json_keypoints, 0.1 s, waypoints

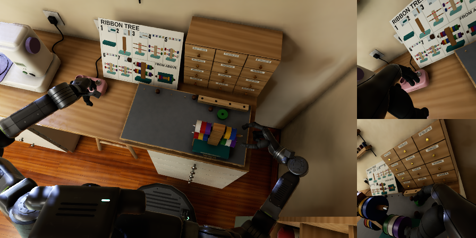R 427 -343 153, 2 91 -41, 100 -1 3, 58, tips 15 10 125, 24 83 126, 7 84 125, -10 40 65, -21 39 59. L 475 317 186, 0 0 -100, -98 -21 0, 58, tips 15 -10 124, 24 -83 125, 6 -83 126, -10 -40 66, -21 -39 59. Base. Camera 77 -132 1059, 38 7 -92, 18 -98 0
{"right": {"points": [424.6, -452.5, 202.3, 387.8, -342.8, 151.8, 466.0, -343.5, 154.0], "thumb": [14.6, 10.3, 124.6], "index": [23.7, 83.5, 125.7], "middle": [6.7, 83.6, 125.3], "ring": [-9.5, 40.3, 65.4], "little": [-21.3, 39.5, 59.1]}, "left": {"points": [475.1, 317.3, 306.5, 437.3, 309.4, 186.4, 513.4, 325.6, 186.5], "thumb": [15.2, -10.3, 124.3], "index": [23.8, -82.9, 125.4], "middle": [6.3, -83.3, 125.7], "ring": [-9.6, -39.8, 66.1], "little": [-21.0, -39.3, 59.2]}, "base": [0.0, 0.0, 0.000]}

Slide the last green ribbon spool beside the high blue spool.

{"right": {"points": [433.7, -444.2, 219.0, 396.8, -341.5, 155.1, 475.9, -339.5, 162.2], "thumb": [14.6, 10.7, 124.6], "index": [23.7, 83.7, 125.7], "middle": [6.6, 84.0, 125.5], "ring": [-9.6, 40.2, 65.1], "little": [-21.1, 39.5, 58.5]}, "left": {"points": [475.8, 317.2, 306.2, 437.4, 309.1, 186.2, 514.5, 325.5, 186.3], "thumb": [15.2, -10.6, 124.3], "middle": [6.3, -83.5, 125.7], "ring": [-9.7, -39.7, 66.1], "little": [-21.5, -39.3, 58.4]}, "base": [-0.1, -0.1, 0.000]}
